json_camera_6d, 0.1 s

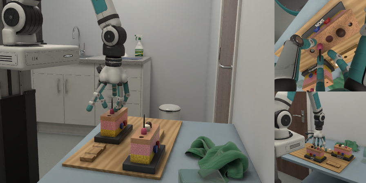R -92 52 1063, -5 97 24, 95 12 -29, 36, tips 0 -26 146, 112 -36 129, 16 21 147, -14 20 147, -112 -36 129. Camera 1170, 2 -98 -19
{"arm": {"position": [-0.092, 0.052, 1.063], "rotation": [0.305, -0.211, 0.929, 0.951, 0.119, -0.285], "gripper": 0.036, "thumb": [0.000, -0.026, 0.146], "index": [0.112, -0.036, 0.129], "middle": [0.016, 0.021, 0.147], "ring": [-0.014, 0.020, 0.147], "little": [-0.112, -0.036, 0.129]}}

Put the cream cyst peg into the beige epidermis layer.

{"arm": {"position": [-0.090, 0.015, 1.054], "rotation": [0.305, -0.211, 0.929, 0.951, 0.119, -0.285], "gripper": 0.036, "thumb": [0.000, -0.026, 0.146], "index": [0.111, -0.036, 0.129], "middle": [0.016, 0.021, 0.146], "ring": [-0.015, 0.020, 0.147], "little": [-0.112, -0.036, 0.129]}}
